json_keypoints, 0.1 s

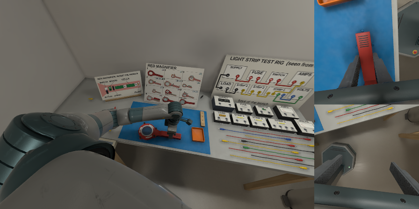R 448 -427 430, 0 0 -100, 0 -100 0, 128. L 467 165 23, 0 0 -100, -92 -39 0, 33. Base. Head 33 50. Camera 118 41 756, 54 35 -77, 55 -84 0
{"right": {"points": [448.4, -427.6, 550.4, 448.2, -353.3, 430.7, 448.2, -501.3, 430.2]}, "left": {"points": [466.8, 165.7, 143.2, 442.4, 155.1, 23.2, 491.4, 175.6, 23.1]}, "base": [0.0, 0.0, 0.000], "head": [0.580, 0.872]}

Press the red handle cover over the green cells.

{"right": {"points": [449.0, -427.4, 550.3, 448.8, -353.2, 430.5, 448.9, -501.2, 430.2]}, "left": {"points": [466.4, 165.2, 132.6, 445.8, 156.2, 12.7, 486.6, 173.4, 12.6]}, "head": [0.578, 0.872]}
